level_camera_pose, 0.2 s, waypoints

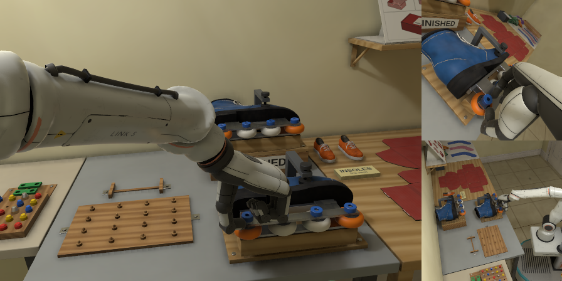R 61 427 580, 0 100 1, 91 0 41, 13, tips 25 43 154, 25 91 156, 9 62 106, -14 57 94, -30 56 85. Base. Camera 516, -2 38 93, 100 5 0
R515607395500600501591500541013t500500500i500500500m500500500r500500500l500500500 B500500500

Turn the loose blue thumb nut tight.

R516607401500600501591500540012t500501500i500498500
